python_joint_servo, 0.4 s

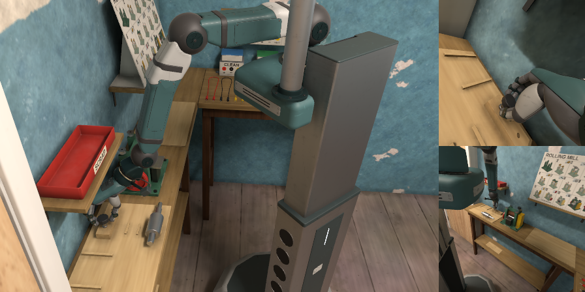R joints -76 82 82 -29 3, 198 609 64, 1 16 -99, 28 95 16, 30, tips 15 21 124, 24 65 125, 7 67 125. Torso joints 935. Base. Camera -623 808 890, 65 -49 -58, -59 -81 2
arm.servo_j([-1.322, 1.428, 1.424, -0.515, 0.045])
arm.gripper.move(0.030)
arm.move_thumb(0.015, 0.021, 0.124)
arm.move_index(0.024, 0.065, 0.125)
arm.move_middle(0.007, 0.067, 0.125)
torso.move(0.935)
base.move(0.000, 0.000, 0.000)

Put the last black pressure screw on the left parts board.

arm.servo_j([-1.322, 1.429, 1.423, -0.516, 0.044])
arm.gripper.move(0.042)
arm.move_thumb(0.015, 0.019, 0.124)
arm.move_index(0.023, 0.075, 0.125)
arm.move_middle(0.007, 0.075, 0.125)
